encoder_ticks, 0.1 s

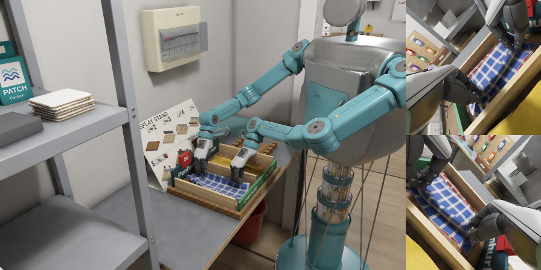R joints 44 30 -47 73 58 -52 -19, 556 -180 63, 0 0 -100, 74 68 0, 0, tips 16 39 125, 22 52 126, 4 48 126. L joints 60 -7 -93 71 22 -93 109, 454 -57 64, 0 0 -100, -90 -43 0, 0, tips 15 -40 125, 22 -51 126, 3 -47 126. Torso joints 388. Base. Camera 935 852 742, -32 -85 -42, -93 37 -4
2548,2388,1509,2881,2710,1457,1833,0,16,39,125,22,52,126,4,48,126,2729,1969,990,2853,2299,992,3287,0,15,-40,125,22,-51,126,3,-47,126,388,0,0,2048

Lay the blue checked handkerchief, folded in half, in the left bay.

2545,2385,1508,2875,2710,1463,1829,0,15,48,122,21,45,124,4,45,125,2716,1969,998,2842,2284,1000,3279,0,15,-50,122,21,-44,123,4,-45,124,388,0,0,2048
